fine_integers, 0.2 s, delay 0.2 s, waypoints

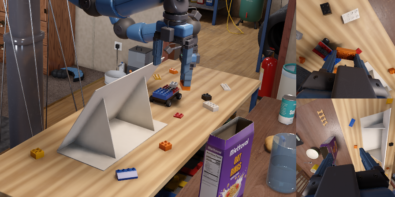R 724 -339 1229, 0 0 -100, -99 12 0, 86. L 568 169 985, 0 0 -100, 58 -81 0, 57. Base. Camera 1262 -1551 1687, -41 82 -39, 88 47 7
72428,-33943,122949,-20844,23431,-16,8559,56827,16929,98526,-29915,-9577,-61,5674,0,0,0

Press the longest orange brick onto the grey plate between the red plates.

72389,-33896,122987,-21018,23361,-46,8559,52922,19280,97814,-30914,-5591,-57,4691,-16,-46,1
